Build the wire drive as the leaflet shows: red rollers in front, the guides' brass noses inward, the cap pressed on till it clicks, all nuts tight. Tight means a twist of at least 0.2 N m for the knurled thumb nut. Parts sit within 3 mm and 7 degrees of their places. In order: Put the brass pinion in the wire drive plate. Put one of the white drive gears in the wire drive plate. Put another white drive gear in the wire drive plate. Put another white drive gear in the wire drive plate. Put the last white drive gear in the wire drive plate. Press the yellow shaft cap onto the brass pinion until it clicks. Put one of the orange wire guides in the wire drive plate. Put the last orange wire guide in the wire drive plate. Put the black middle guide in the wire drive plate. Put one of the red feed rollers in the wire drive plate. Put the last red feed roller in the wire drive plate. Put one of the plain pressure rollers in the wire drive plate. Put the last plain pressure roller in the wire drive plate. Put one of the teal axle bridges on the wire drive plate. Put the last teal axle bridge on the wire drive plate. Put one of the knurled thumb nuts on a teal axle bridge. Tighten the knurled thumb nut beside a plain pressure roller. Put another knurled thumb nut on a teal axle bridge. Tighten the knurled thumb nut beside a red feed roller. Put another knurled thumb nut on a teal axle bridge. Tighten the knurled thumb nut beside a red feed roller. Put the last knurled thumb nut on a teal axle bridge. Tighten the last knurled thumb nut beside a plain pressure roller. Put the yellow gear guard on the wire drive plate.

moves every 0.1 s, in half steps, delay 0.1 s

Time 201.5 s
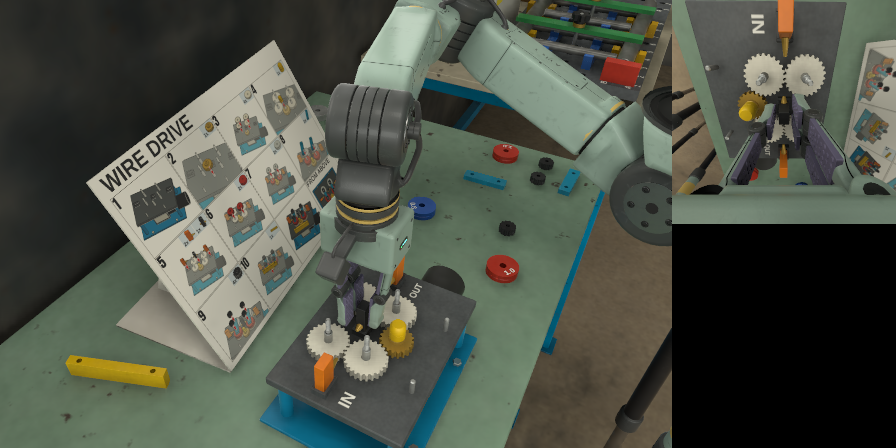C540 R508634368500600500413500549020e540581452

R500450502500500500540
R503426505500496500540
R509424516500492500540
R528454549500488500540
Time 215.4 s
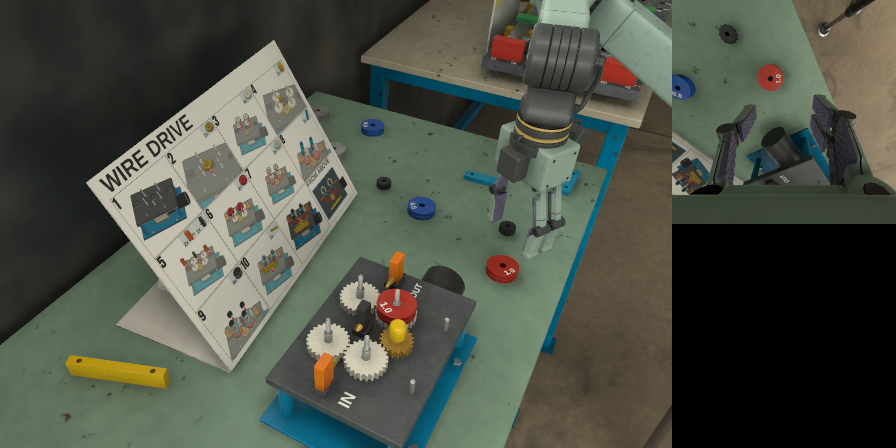C540 R563640409500600500550500414069e601588491

R509582535502496500500e528540529
R505560515
R503532504500498500500
hold
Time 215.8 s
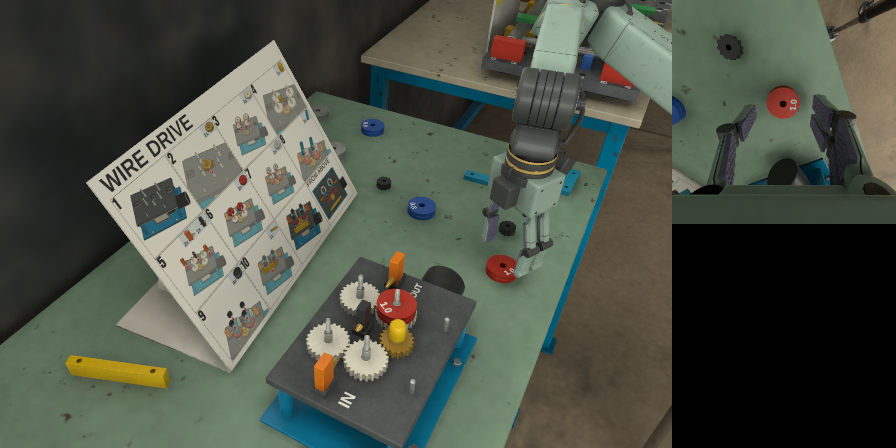C540 R565654413500600500552500415069e604595495

hold
hold
hold
R498516502
R496532503
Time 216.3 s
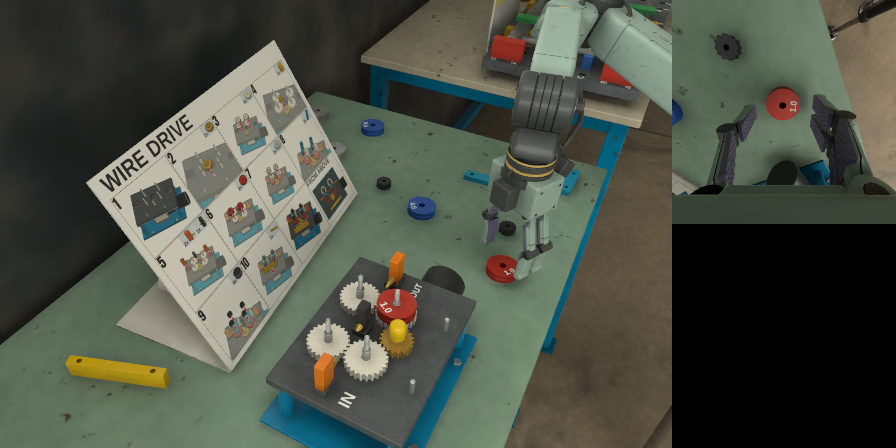C540 R565654413500600500552500415069e605595495

R498536500
R500526500
R500516500
hold
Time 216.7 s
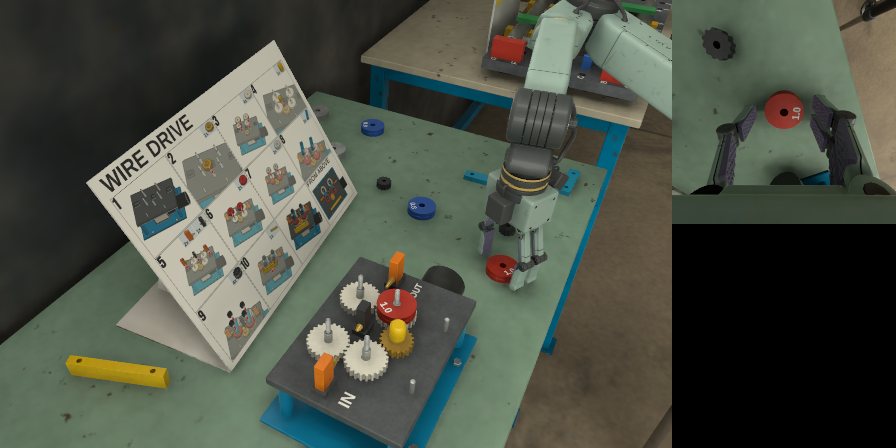C540 R565660414500600500552500415069e604598495

R500500500
R502500500502500500460
R500500500502500500460
R500500500500500500460
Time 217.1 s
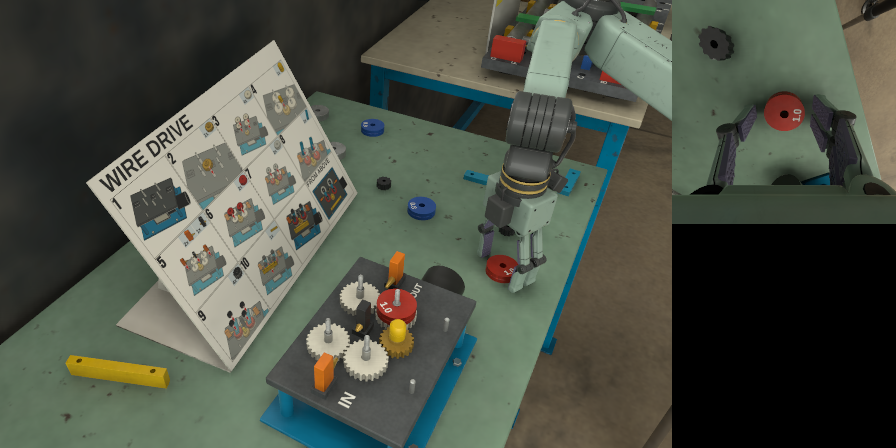C540 R565661414500600501552500415066e604598495

R500500500500500500460
R500500500500500500460
R500500500500500500460
R500500500500500500490
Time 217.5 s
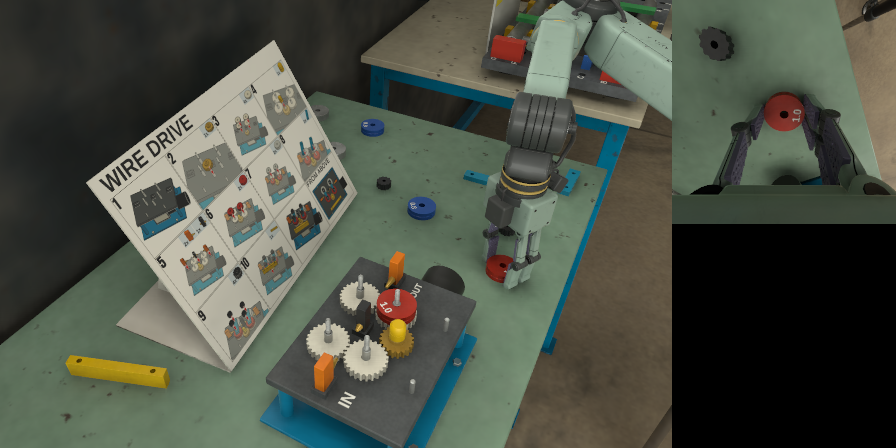C540 R565661414500600500552500415047e604598495

R500500500500500500490
R500500500500500500490
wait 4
R500472500
R500440500500498500500
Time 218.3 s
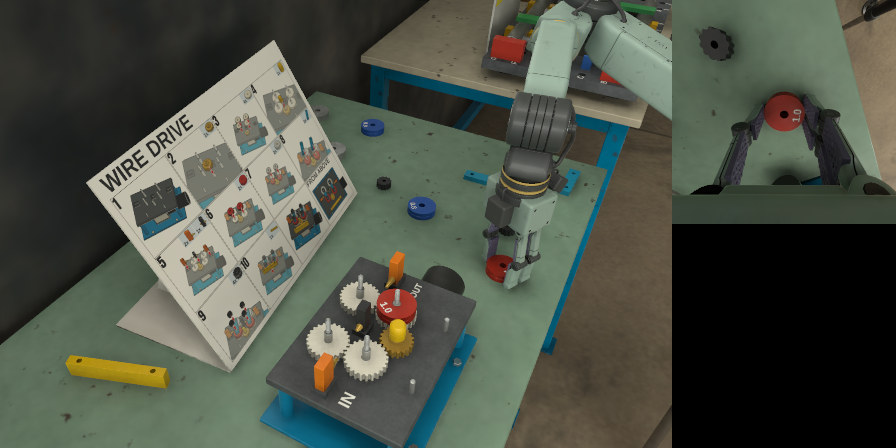C540 R565660414500600500552500415047e604597495

R498406498500496500500
R495388493500494500500
R475390475500494500500
R451404451500492500500
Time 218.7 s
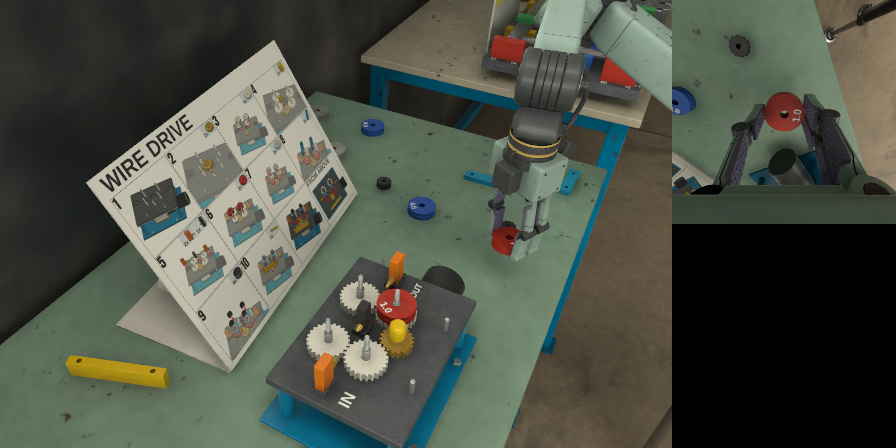C540 R563640413500600500555500416047e603587492

R431436428502492500500
R417458413500494500500e409462414
R410476406500494502500e412472407
R407482404498494502500e420482404
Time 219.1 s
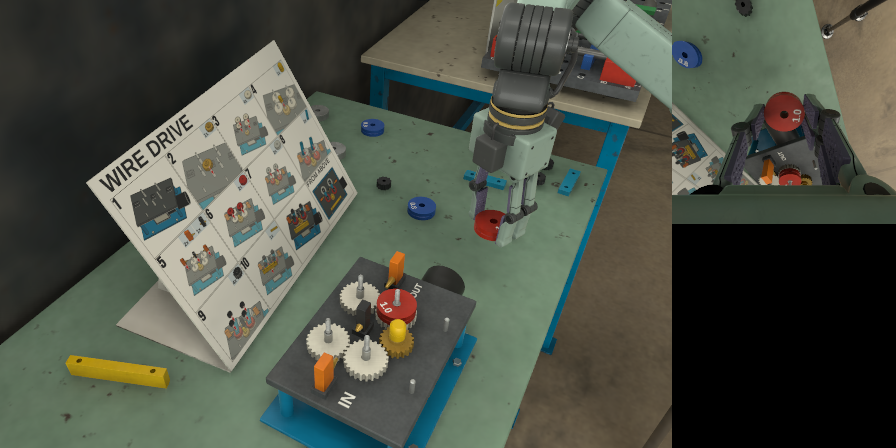C540 R548627397501600501559500419047e584579474

R410484408498494502500
R410484408498494502500
R407484404498494502500
R407486404501494504500
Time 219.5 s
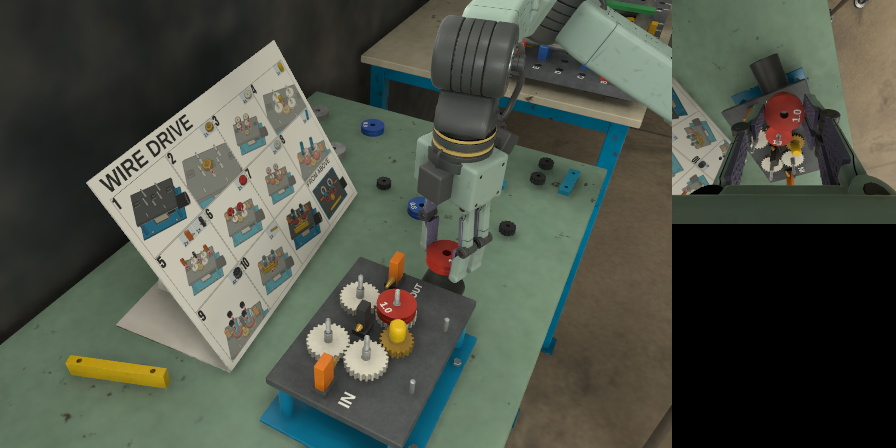C540 R529624377501600500563499422047e569579452

R415486411501494504500
R420490416499494504500
R442510442498496502500
R465530468498496502500
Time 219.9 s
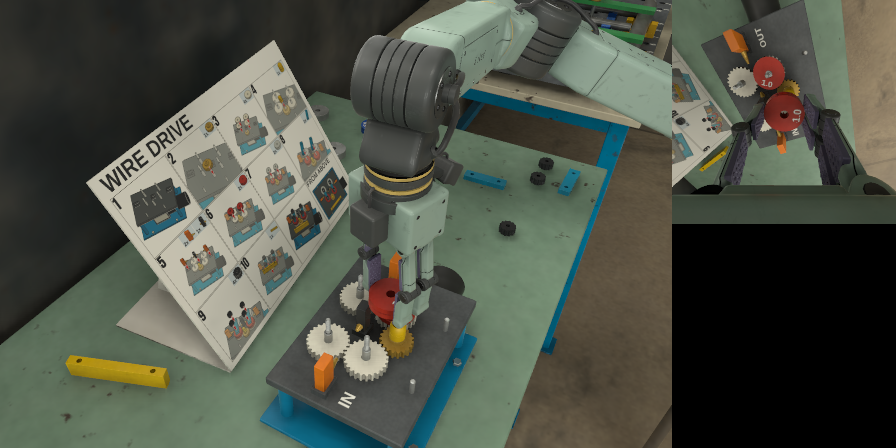C540 R512621359501600500566500425047e562580429

R484524489
R495508497500500502500
hold
R500500500
